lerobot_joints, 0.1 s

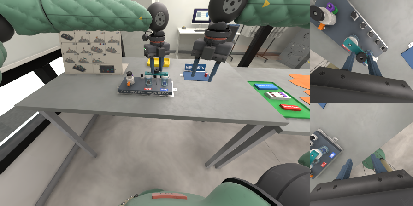R joints 139 64 -113 137 -60 91 -67, 476 -266 1022, 0 0 -100, -70 -71 0, 56. L joints 112 19 -95 106 -70 87 -77, 639 -114 982, 0 0 -100, 30 -96 0, 37. Torso joints 466. Camera 141 -18 1229, 71 -12 -69, -17 -99 0
{"right_j1.pos": 139.5, "right_j2.pos": 64.3, "right_j3.pos": -113.0, "right_j4.pos": 136.8, "right_j5.pos": -60.4, "right_j6.pos": 90.9, "right_j7.pos": -67.2, "right_grip.pos": 51, "left_j1.pos": 112.0, "left_j2.pos": 19.1, "left_j3.pos": -94.6, "left_j4.pos": 106.0, "left_j5.pos": -69.7, "left_j6.pos": 86.9, "left_j7.pos": -77.3, "left_grip.pos": 34, "t1.pos": 465.7}

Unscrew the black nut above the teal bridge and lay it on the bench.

{"right_j1.pos": 139.5, "right_j2.pos": 64.3, "right_j3.pos": -113.0, "right_j4.pos": 136.8, "right_j5.pos": -60.3, "right_j6.pos": 90.9, "right_j7.pos": -67.2, "right_grip.pos": 51, "left_j1.pos": 109.5, "left_j2.pos": 19.2, "left_j3.pos": -91.8, "left_j4.pos": 105.9, "left_j5.pos": -71.3, "left_j6.pos": 89.4, "left_j7.pos": -103.8, "left_grip.pos": 34, "t1.pos": 465.4}
